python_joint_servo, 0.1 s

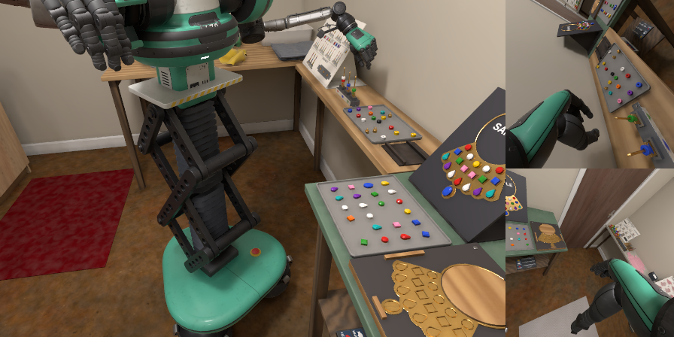R joints 63 114 -31 127 105 -73 24, 342 -377 1241, 0 0 -100, 100 0 0, 96, tips 15 -12 123, 21 106 124, 4 106 125, -13 107 122, -28 104 102. L joints -46 33 69 101 89 -66 -83, 207 655 953, 22 37 -90, -89 45 -4, 12, tips 15 -27 124, 15 -66 126, 7 -43 74, -10 -41 66, -22 -39 60. Torso joints 332. Base. Camera 780 -553 1334, -59 59 -55, 73 69 -4
right.servo_j([1.099, 1.993, -0.542, 2.223, 1.832, -1.267, 0.416])
right.gripper.move(0.096)
right.move_thumb(0.015, -0.012, 0.123)
right.move_index(0.021, 0.106, 0.124)
right.move_middle(0.004, 0.106, 0.125)
right.move_ring(-0.013, 0.107, 0.122)
right.move_little(-0.028, 0.104, 0.102)
left.servo_j([-0.809, 0.570, 1.205, 1.754, 1.549, -1.144, -1.445])
left.gripper.move(0.012)
left.move_thumb(0.015, -0.027, 0.124)
left.move_index(0.015, -0.066, 0.126)
left.move_middle(0.007, -0.043, 0.074)
left.move_ring(-0.010, -0.041, 0.066)
left.move_little(-0.022, -0.039, 0.060)
torso.move(0.332)
base.move(0.000, 0.000, 0.000)

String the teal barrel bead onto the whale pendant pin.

right.servo_j([1.098, 1.993, -0.541, 2.222, 1.832, -1.267, 0.416])
left.servo_j([-0.764, 0.618, 1.103, 1.793, 1.479, -1.082, -1.346])
left.move_thumb(0.015, -0.028, 0.124)
left.move_middle(0.006, -0.044, 0.073)
left.move_little(-0.021, -0.039, 0.060)
